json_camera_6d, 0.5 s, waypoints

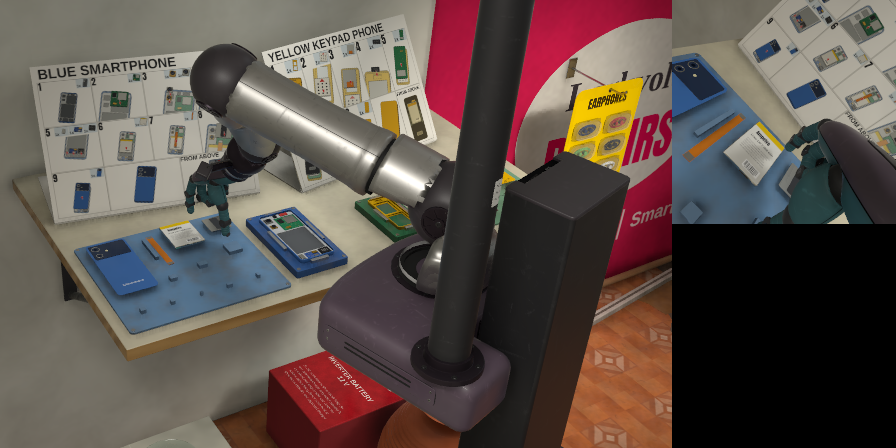R -241 -11 1856, -9 84 53, -72 -42 55, 59, tips 15 -3 125, 15 96 125, 7 44 74, -10 40 66, -21 40 59. Base. Camera 1042, 7 -85 -53
{"arm": {"position": [-0.241, -0.011, 1.856], "rotation": [-0.685, 0.336, -0.647, -0.724, -0.417, 0.549], "gripper": 0.059, "thumb": [0.015, -0.003, 0.125], "index": [0.015, 0.096, 0.125], "middle": [0.007, 0.044, 0.074], "ring": [-0.010, 0.040, 0.066], "little": [-0.021, 0.040, 0.059]}, "base": [0.000, 0.000, 0.000]}

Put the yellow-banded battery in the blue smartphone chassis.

{"arm": {"position": [-0.293, -0.003, 1.866], "rotation": [-0.846, 0.236, -0.479, -0.529, -0.487, 0.695], "gripper": 0.059, "thumb": [0.015, -0.004, 0.125], "index": [0.015, 0.097, 0.125], "middle": [0.007, 0.044, 0.074], "ring": [-0.010, 0.040, 0.066], "little": [-0.021, 0.040, 0.059]}, "base": [0.000, 0.000, 0.000]}
